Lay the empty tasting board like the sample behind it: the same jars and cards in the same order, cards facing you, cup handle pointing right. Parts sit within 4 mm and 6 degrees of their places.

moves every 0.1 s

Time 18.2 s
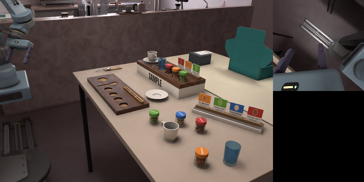C525 R363574488481577439403495523072e318487555

hold
B500498500
B500494500
B500487500
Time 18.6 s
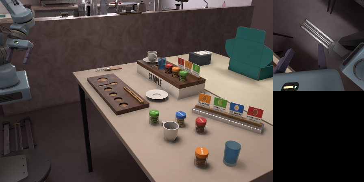C525 R364574487481577439403495523072e318487554

B500480500
B500473500
B500467500
B501462500
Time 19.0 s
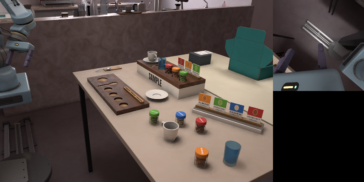C525 R370574476481577439403495523072e323487544

B501457500
B500451500
B500447500
B500443500
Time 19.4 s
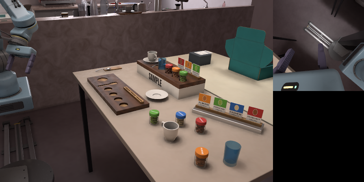C525 R378574459481577439403495523072e333487525

B501439500
B501436499
B500433499
B500432500
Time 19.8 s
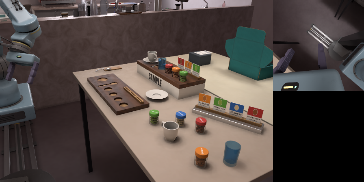C525 R393574431481577439403495523072e345487501

B501431500
B501429500
B500429500
B501430500
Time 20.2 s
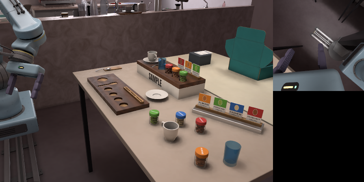C525 R407574403481577439403495523072e359487473

B501431500
B500434500
B501436500
B501439500
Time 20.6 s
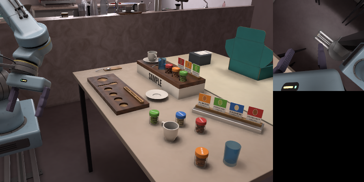C525 R420574378481577439403495523072e373487447

B500442500
B500447499
B501451499
B501456500
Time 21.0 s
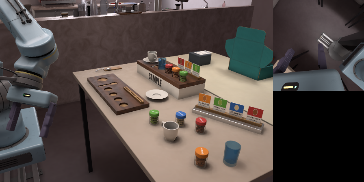C525 R431574357481577439403495523072e384487426

B500461500
B500467500
B500473500
B500479500
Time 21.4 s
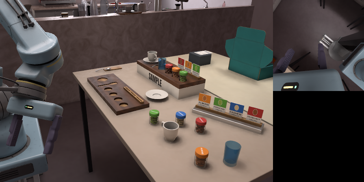C525 R437574345481577439403494523072e391487413

B500486500
B500492500
hold
hold
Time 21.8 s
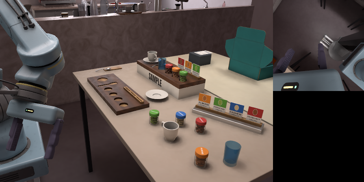C525 R438574342481577439403495523072e392487409

hold
hold
R509502510500498500500
R520505521499495500500
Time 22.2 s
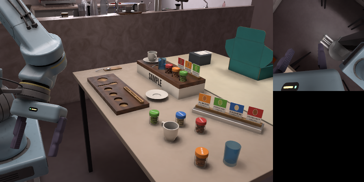C525 R440575345482577439402495521072e393487409

R529508530498492500500
R534509535498491499500
R536509538499490499500
R537509539499490500500
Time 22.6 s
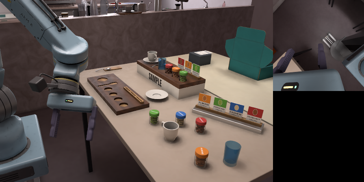C525 R455579361492575435400496507072e398488410

R537509539498490500500
R537510539498490499500
R536510539498491499500
R537510538499491499500
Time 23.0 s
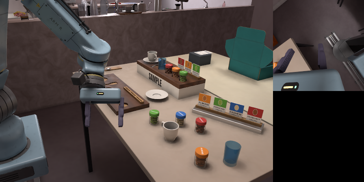C525 R472583378502573432400497493072e409490410

R537509538499490500500
R537509538498490500500
R537509539498490499500e531512505
R537510539498490499500
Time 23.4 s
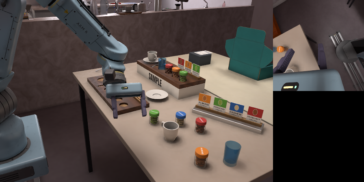C525 R488587395513571431402497478072e422494413

R536510538499490499500
R537509539499490499500
R537509539498490499500
R536509539498490499500
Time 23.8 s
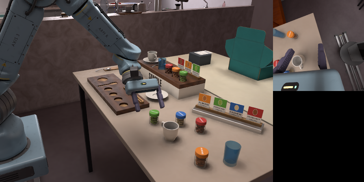C525 R502590410522570432406497466072e435501418

R537510539499490499500
R537509539499490498500
R537509539499490498500e525521516
R537510540499490498500e525522516
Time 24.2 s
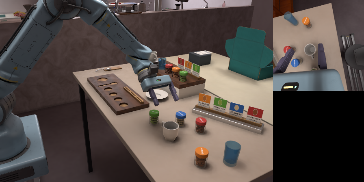C525 R520595430535568435413498451072e447509426

R537510538499490499500e523523518
R537509539499490499500e521524520
R537509539499490498500e520526521
R537510539499489498500e519528521
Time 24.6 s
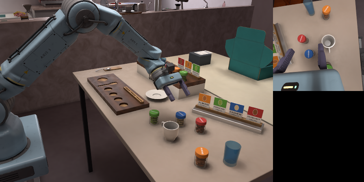C525 R534598445544566439420499440072e457520435

R537510540499489498500e518530522
R537509539499490498500e517531522
R537509540499490498500e517534523
R537510539499490498500
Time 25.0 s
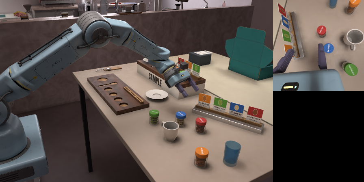C525 R550603462554564446430499429072e464534445

R536515538499490498500
R533520535499491498500
R526522526499493498500
R517520517500495499500
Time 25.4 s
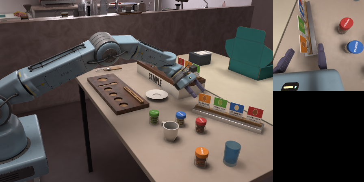C525 R564612478562562452439500420072e470553455

R509512508
hold
R500499499500499499500
hold
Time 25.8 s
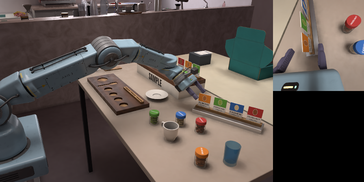C525 R566613479564561454441500419072e471557457

hold
R502514499
R504528498
R504533498500499501500
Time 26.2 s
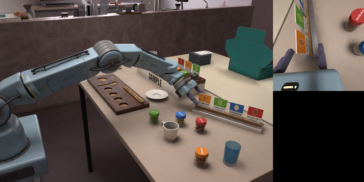C525 R567621479564562454441500419072e472561457

R502527499
R500523500e505516500
R500522501500500500460e505516499
R502512502500500500460e502513502
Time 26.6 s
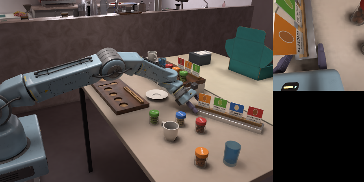C525 R567631478564562454442500419069e474568457

R503504504500500500460
R502500504500500500460
R501500501500500500490
R501500501500500500490
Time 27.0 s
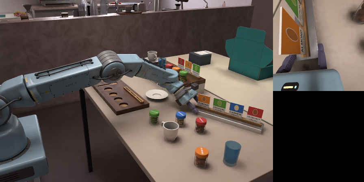C525 R568631479564562454441500419060e474571458

R501500501500500500490
hold
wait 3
R497500499
R494500497
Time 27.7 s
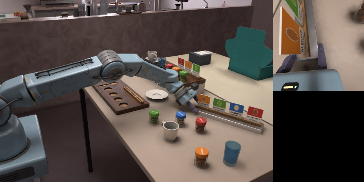C525 R568631479564562454442500419059e474570458

R494500497
R497500498
R499500499500501500500
hold
R498500499
R497500498500502500500
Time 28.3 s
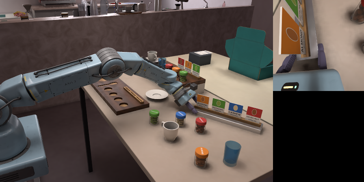C525 R567631479564562455442500418059e474568457

R496500498500504500500
R494500497500507500500
R492500496500509500500
R491500495500509500500
